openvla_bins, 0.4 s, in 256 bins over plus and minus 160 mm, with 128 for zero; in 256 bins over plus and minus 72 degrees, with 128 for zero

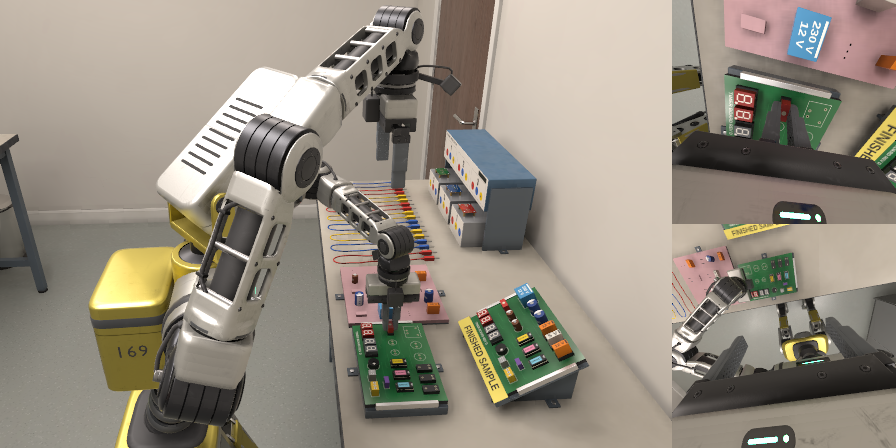R 86 -93 876, -1 89 46, 12 46 -88, 110. L 121 223 1220, -1 89 46, 100 -3 7, 11. Base. Camera 793, 1 -89 -46

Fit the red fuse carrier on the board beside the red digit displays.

128 128 128 128 128 128 255 128 126 127 128 129 128 48 128 128 128
